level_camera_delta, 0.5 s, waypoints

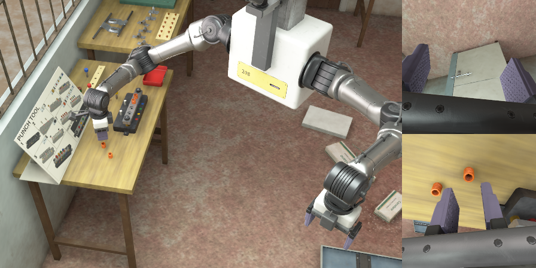R -356 1352 1382, 0 100 0, -26 0 97, 32. L 332 991 694, 0 100 0, 78 0 -62, 94. Base. Camera 1428, 2 70 72, 100 -2 0

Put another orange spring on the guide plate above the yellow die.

R504512498500545499500 L500500500 B500500500
